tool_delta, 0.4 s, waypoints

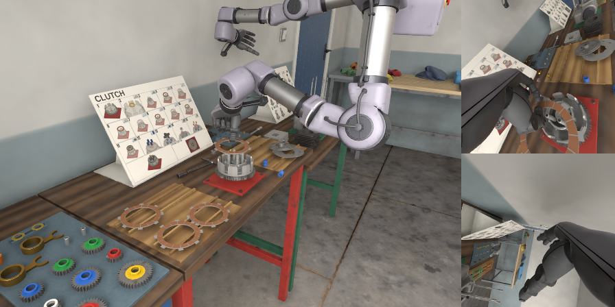R 112 154 1572, 86 45 25, -19 -16 97, 96, tips 15 -12 123, 26 105 124, 5 106 125, -16 106 122, -40 102 103. L 6 355 912, 0 100 4, 22 4 -98, 0, tips 15 -35 109, 22 -56 110, 5 -45 63, -12 -43 56, -28 -40 51. Base. Camera 492, 1 40 92, 100 -2 0

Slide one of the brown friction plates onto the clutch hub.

R500500500t500500500i500500500 L534466524505504533499t503489495i499509495m500500500r500500500l500500500
